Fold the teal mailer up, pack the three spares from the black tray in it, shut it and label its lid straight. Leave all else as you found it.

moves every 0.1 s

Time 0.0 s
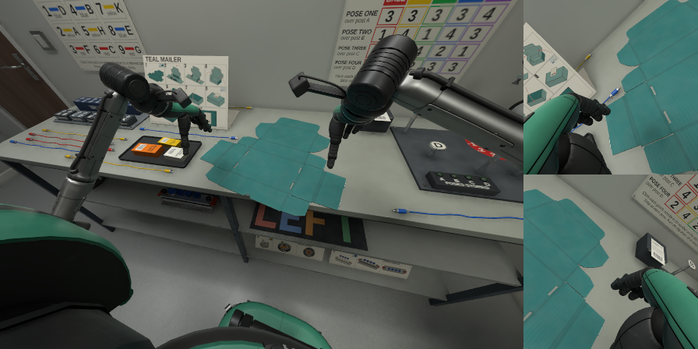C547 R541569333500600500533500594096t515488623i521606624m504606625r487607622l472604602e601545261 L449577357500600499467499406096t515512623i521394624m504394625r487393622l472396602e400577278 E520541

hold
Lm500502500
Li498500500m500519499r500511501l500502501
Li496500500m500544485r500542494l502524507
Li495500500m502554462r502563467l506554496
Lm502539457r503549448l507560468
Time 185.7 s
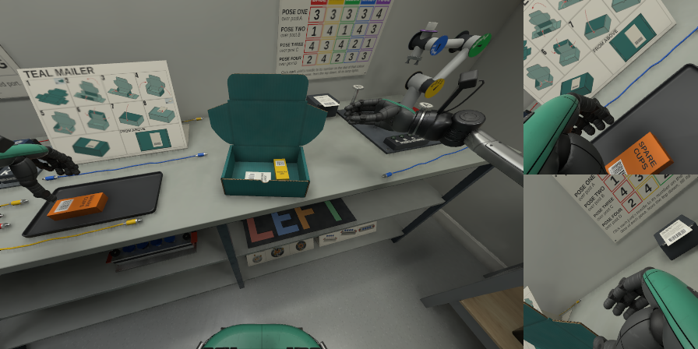C546 R563556362402517504505501600035t514522624i521572626m504571625r488572621l472574609e620557252 L379579318500600500520500402070t515495625i521411626m504411625r487410621l472408608e374528209 E500536

L485500501500488500500
hold
L500500500
hold
hold
hold
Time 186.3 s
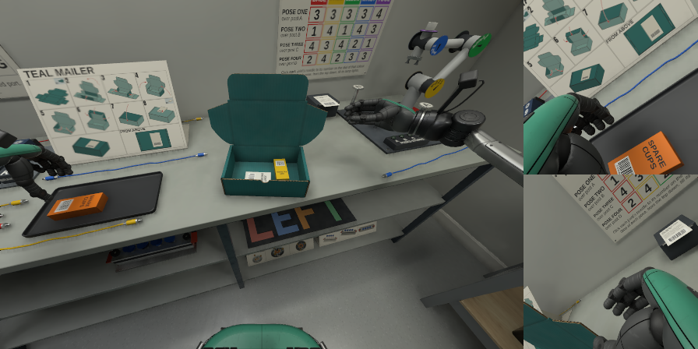C546 R563556362402517504505501600035t514522624i521572626m504571625r488572621l472574609e620557252 L377579318500600500527500404070t515495625i521411626m504411625r487410621l472408608e374528210 E500536

L501516497500501500500
L502532494500502500500
L502537493
L502531495501501501500
L501526497
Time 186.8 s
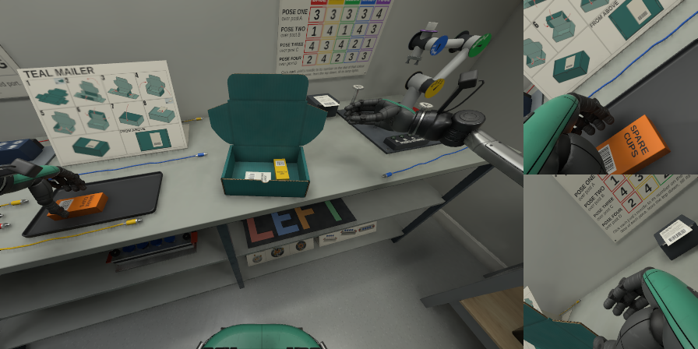C546 R563556362402517504505501600035t514522624i521572626m504571625r488572621l472574609e620557252 L378594316499600500525500403070t515495625i521411626m504411625r487410621l472408608e374527209 E500536

L501521499500501500500
L500512500
hold
hold
Lt500498500i500502500m500503500r500503500l500506501
Lt500496500i500504500m500505500r500506500l500508501
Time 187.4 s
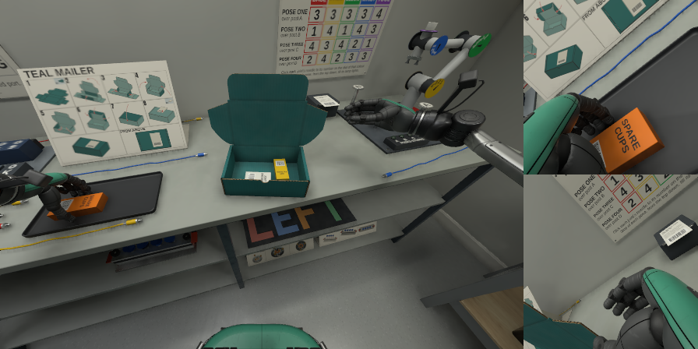C546 R563556362402517504505501600035t514522624i521572626m504571625r488572621l472574609e620557252 L378598316500600500524500403069t515495625i521411626m504411625r487411621l473410609e374528210 E500536

Lt500496500i500504500m500505500l500507501
Lt500496500i500505500m500505500r500505500l500505500
Lt500496500i500505500m500505500r500505500l500504500
Lt500496500i500505500m500505500r500505500l500504500
Lt500496500i500505500m500505500r500505500l500504500
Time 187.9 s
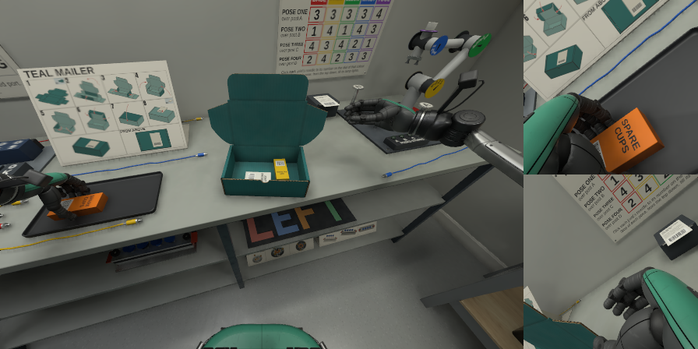C546 R563556362402517504505501600035t514522624i521572626m504571625r488572621l472574609e620557252 L378598316500600500524500403054t515489625i521419626m504420625r487420621l473420609e374528210 E500536

Lt500496500i500505500m500505500r500505500l500504500
Lt500496500i500505500m500505500r500505500l500504500
Lt500496500i500505500m500505500r500505500l500504500
Lt500499500i500501500m500501500r500505500
Lt500492499i500503499m500501499r501500500
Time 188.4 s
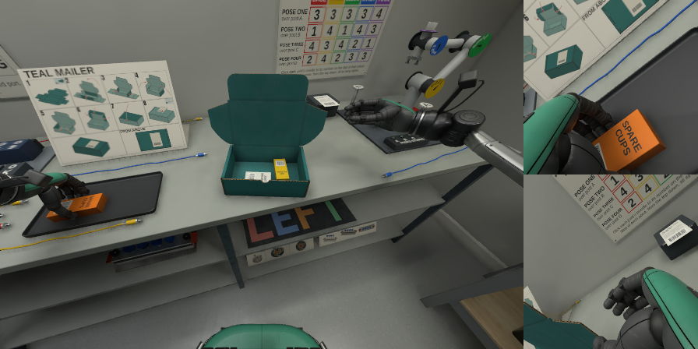C546 R563556362402517504505501600035t514522624i521572626m504571625r488572621l472574609e620557252 L378598316500600500524500403048t516487625i521424626m504425625r487427622l472427609e374528210 E500536

Lt500484498i500506499m500502499r500501500
Lt500480497i500508499m500504499
L501497500t500482497
L505479499t500482497i500511498m500506499r501503499l500502500e501502494
L512462499500501500500
L528464498500504500500
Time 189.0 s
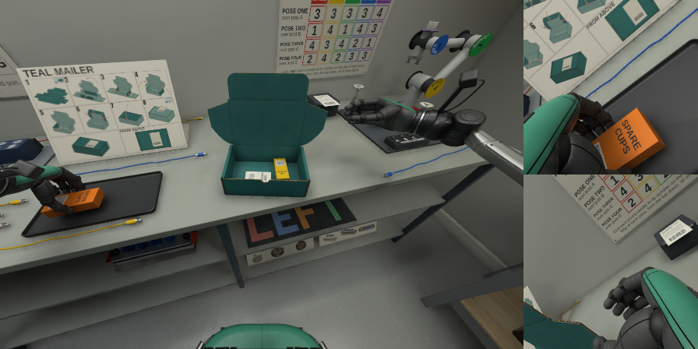C546 R563556362402517504505501600035t514522624i521572626m504571625r488572621l472574609e620557252 L380590315500600500524500403044t516484624i521425625m504425625r488426621l472428609e375528208 E500536

L544478497500506500500r500502500
L554488497500507500500
L555490497500507500500
L555491497500507500500
L554492497500507500500
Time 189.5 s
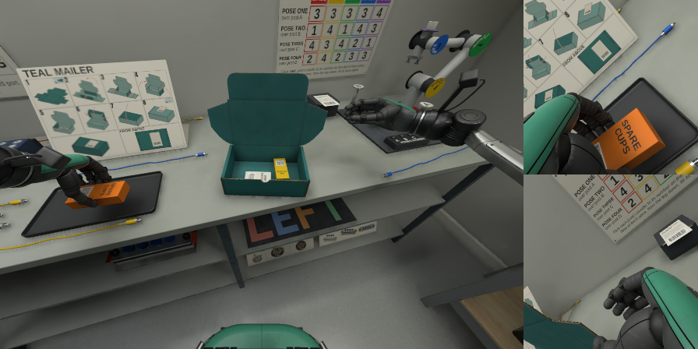C546 R563556362402517504505501600035t514522624i521572626m504571625r488572621l472574609e620557252 L406582314499600500512501401044t516484624i521425625m504425625r487425622l472429609e374528211 E500536

L555492496499507499500
L555492497499507499500
L555492498500507500500
L554492500500507500500
L554493503500506499500
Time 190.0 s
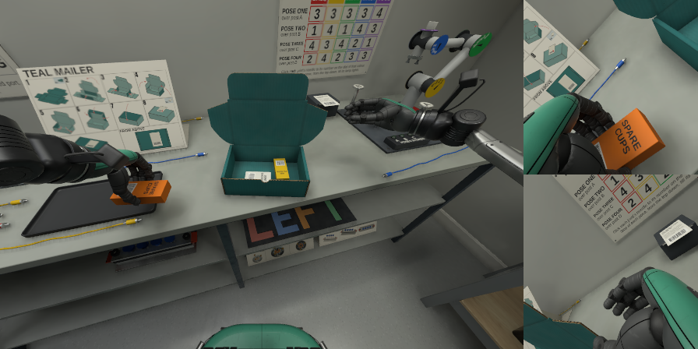C546 R563556362402517504505501600035t514522624i521572626m504571625r488572621l472574609e620557252 L434578313499600500500500400044t516484624i521425625m504425625r487425622l472429609e373533228 E500536

L554495507500505499500e510515556
L554496511500504500500
L553496516500503500500
L551498520
L550500523500501500500
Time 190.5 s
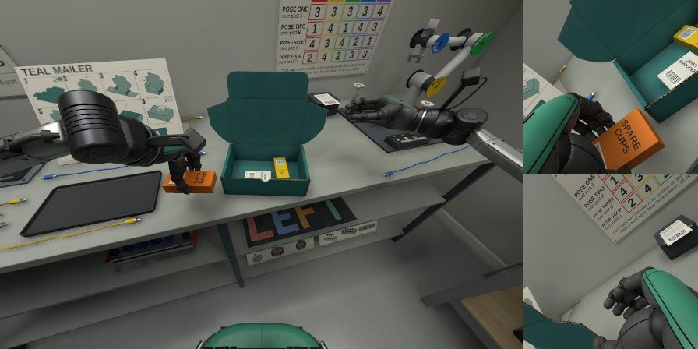C546 R563556362402517504505501600035t514522624i521572626m504571625r488572621l472574609e620556252 L462576319500600500494500400044t516484624i521425625m504425625r487425622l472429609e383540259 E500536

L549500525
L549499526
L548500526e543502539
L549500525e545499535
L548500526e546498530
